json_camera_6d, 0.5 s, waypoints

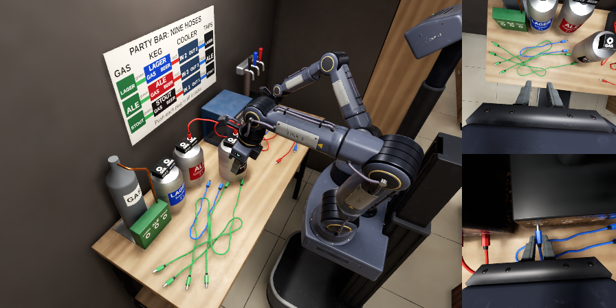R 173 -215 1567, -39 50 77, 50 -59 63, 14. L 21 36 858, -24 62 74, 48 -59 65, 31. Base. Camera 1759, 1 -73 -68
{"right": {"position": [0.173, -0.215, 1.567], "rotation": [-0.774, -0.633, 0.022, 0.500, -0.590, 0.633], "gripper": 0.014}, "left": {"position": [0.021, 0.036, 0.858], "rotation": [-0.847, -0.507, 0.158, 0.476, -0.594, 0.649], "gripper": 0.031}, "base": [0.000, 0.000, 0.000]}

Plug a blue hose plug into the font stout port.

{"right": {"position": [0.162, -0.219, 1.572], "rotation": [-0.774, -0.633, 0.022, 0.501, -0.590, 0.634], "gripper": 0.000}, "left": {"position": [0.021, 0.036, 0.858], "rotation": [-0.847, -0.507, 0.158, 0.476, -0.594, 0.649], "gripper": 0.031}, "base": [0.000, 0.000, 0.000]}
